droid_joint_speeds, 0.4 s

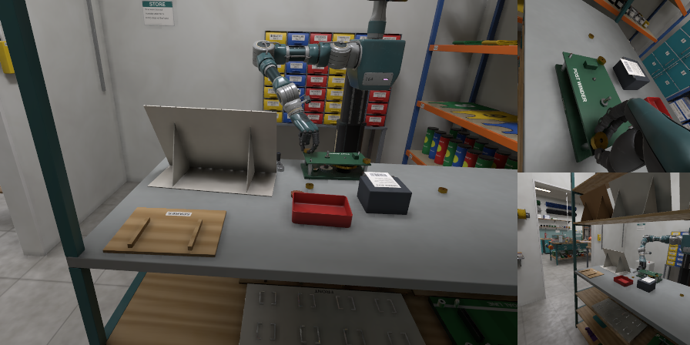R joints 63 93 -88 110 -76 33 145, 419 -352 81, 1 0 -100, 77 64 0, 16, tips 11 32 123, 25 63 125, 6 63 124, -10 43 56, -22 41 51. Torso joints 760. Base. Camera 1533 -607 455, -92 6 -39, 5 100 2

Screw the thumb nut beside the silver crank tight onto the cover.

[0.00, 0.01, 0.00, 0.02, -0.02, -0.03, 0.03, 0.81, -0.021, -0.070, 0.026, 0.009, 0.044, 0.015, 0.001, 0.031, 0.010, 0.000, 0.000, 0.000, 0.000, 0.000, 0.000, 0.000, 0.000, 0.000, 0.000]
